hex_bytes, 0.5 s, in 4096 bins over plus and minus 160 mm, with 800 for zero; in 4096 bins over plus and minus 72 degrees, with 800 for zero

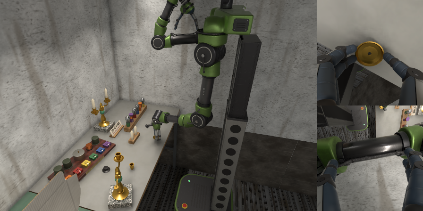R 184 239 1485, 0 100 0, -96 0 27, 126, tips 0 -75 146, 12 74 147, -12 74 147. L -24 1005 1299, 0 100 0, -24 0 97, 51, tips 0 34 145, 12 -34 146, -12 -34 146. Base. Camera 1854, 0 49 87, 100 1 0

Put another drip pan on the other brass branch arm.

8077FF7FF800800800000800800800800800800800800800A5D2FA6268077FA768B5B800800800800800800800800800800800800
